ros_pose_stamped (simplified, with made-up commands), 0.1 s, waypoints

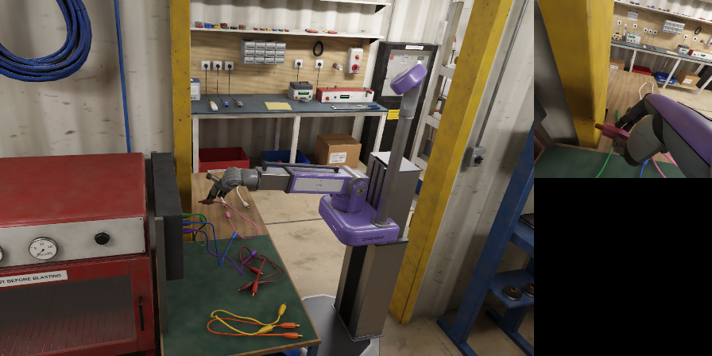R 708 -47 250, 44 -8 -90, -24 -97 -4, 15, tips 15 34 121, 24 63 123, 6 65 122, -8 28 64, -17 31 57. Base. Camera 954 1485 1157, -28 -85 -45, -96 28 8
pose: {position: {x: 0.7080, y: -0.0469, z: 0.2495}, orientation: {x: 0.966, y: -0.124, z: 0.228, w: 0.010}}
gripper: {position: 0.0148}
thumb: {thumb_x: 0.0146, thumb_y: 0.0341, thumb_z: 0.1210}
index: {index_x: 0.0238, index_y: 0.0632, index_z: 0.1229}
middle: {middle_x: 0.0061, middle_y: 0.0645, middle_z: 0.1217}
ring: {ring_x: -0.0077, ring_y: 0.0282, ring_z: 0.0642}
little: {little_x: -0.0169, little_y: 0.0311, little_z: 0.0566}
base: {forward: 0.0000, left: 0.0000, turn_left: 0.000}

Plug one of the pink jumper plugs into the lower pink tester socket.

pose: {position: {x: 0.7720, y: 0.0379, z: 0.3012}, orientation: {x: 0.971, y: -0.040, z: 0.234, w: -0.041}}
gripper: {position: 0.0001}
thumb: {thumb_x: 0.0188, thumb_y: 0.0590, thumb_z: 0.1091}
index: {index_x: 0.0215, index_y: 0.0487, index_z: 0.1187}
middle: {middle_x: 0.0055, middle_y: 0.0518, middle_z: 0.1159}
ring: {ring_x: -0.0079, ring_y: 0.0280, ring_z: 0.0634}
little: {little_x: -0.0164, little_y: 0.0313, little_z: 0.0575}
base: {forward: 0.0000, left: 0.0001, turn_left: 0.000}
